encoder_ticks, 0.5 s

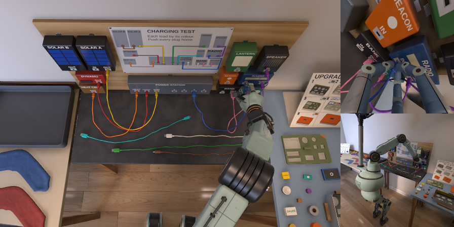R joints 29 46 89 -56 -37 99, 687 -267 937, 89 4 -46, 27 -85 44, 7, tips 0 -16 146, 4 2 145, -11 7 146. Torso joints 263. Base. Camera 178 31 1877, 35 2 -94, 9 -100 1
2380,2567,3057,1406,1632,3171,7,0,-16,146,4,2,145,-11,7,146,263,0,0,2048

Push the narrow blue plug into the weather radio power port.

2378,2576,3043,1402,1636,3177,0,0,-9,143,-2,-1,142,-3,2,142,263,0,0,2048
